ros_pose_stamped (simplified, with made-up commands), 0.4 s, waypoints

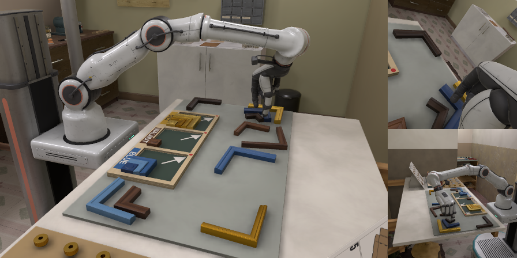R 672 232 61, -1 0 -100, -49 87 0, 40, tips 21 24 177, 21 108 178, 9 62 105, -14 57 93, -30 55 85. Base. Camera 767 -878 472, -28 86 -42, 95 31 0
pose: {position: {x: 0.6718, y: 0.2323, z: 0.0615}, orientation: {x: 0.254, y: -0.967, z: -0.001, w: 0.003}}
gripper: {position: 0.0396}
thumb: {thumb_x: 0.0211, thumb_y: 0.0243, thumb_z: 0.1768}
index: {index_x: 0.0213, index_y: 0.1081, index_z: 0.1782}
middle: {middle_x: 0.0092, middle_y: 0.0623, middle_z: 0.1052}
ring: {ring_x: -0.0138, ring_y: 0.0574, ring_z: 0.0933}
little: {little_x: -0.0299, little_y: 0.0553, little_z: 0.0847}
base: {forward: 0.0000, left: 0.0000, turn_left: 0.000}

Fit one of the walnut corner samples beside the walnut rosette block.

pose: {position: {x: 0.6709, y: 0.2331, z: 0.0356}, orientation: {x: 0.254, y: -0.967, z: 0.000, w: 0.003}}
gripper: {position: 0.0393}
thumb: {thumb_x: 0.0211, thumb_y: 0.0264, thumb_z: 0.1768}
index: {index_x: 0.0213, index_y: 0.1067, index_z: 0.1782}
middle: {middle_x: 0.0092, middle_y: 0.0623, middle_z: 0.1053}
ring: {ring_x: -0.0139, ring_y: 0.0575, ring_z: 0.0935}
little: {little_x: -0.0294, little_y: 0.0553, little_z: 0.0847}
